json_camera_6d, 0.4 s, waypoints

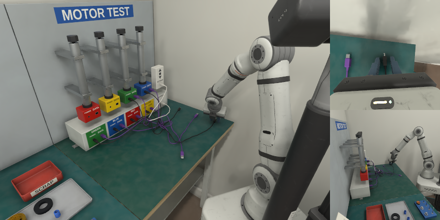R 283 52 1124, 23 52 82, 89 22 -39, 30. Base. Camera 616, 0 -87 -49
{"arm": {"position": [0.283, 0.052, 1.124], "rotation": [0.385, -0.823, 0.417, 0.894, 0.221, -0.390], "gripper": 0.030}, "base": [0.000, 0.000, 0.000]}

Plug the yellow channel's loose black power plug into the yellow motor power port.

{"arm": {"position": [0.283, 0.054, 1.125], "rotation": [0.387, -0.822, 0.417, 0.893, 0.222, -0.392], "gripper": 0.000}, "base": [0.000, 0.000, 0.000]}
